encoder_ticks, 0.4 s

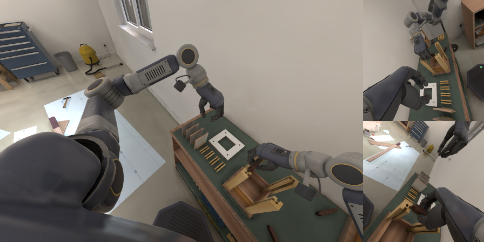R joints 71 55 -76 121 77 -81 -19, 384 -157 283, 2 3 -100, 49 87 3, 11, tips 14 33 124, 23 59 125, 6 60 125, -10 43 56, -22 42 51. L joints 38 87 -71 89 111 -81 -41, 454 70 387, 0 0 -100, 4 100 0, 20, tips 15 -29 124, 23 -64 125, 6 -64 125, -10 -41 66, -22 -39 60. Torso joints 676. Base. Camera 104 31 753, 59 27 -76, 41 -91 0
2854,2672,1185,3420,2924,1125,1827,11,14,33,124,23,59,125,6,60,125,-10,43,56,-22,42,51,2485,3038,1245,3060,3312,1123,1585,20,15,-29,124,23,-64,125,6,-64,125,-10,-41,66,-22,-39,60,676,0,0,2048

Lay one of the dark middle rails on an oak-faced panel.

2870,2651,1166,3416,2911,1134,1808,0,15,47,120,23,52,123,5,53,122,-11,42,56,-21,42,51,2485,3038,1245,3060,3312,1123,1585,20,15,-29,124,23,-64,125,6,-64,125,-10,-41,66,-21,-39,60,676,0,0,2048
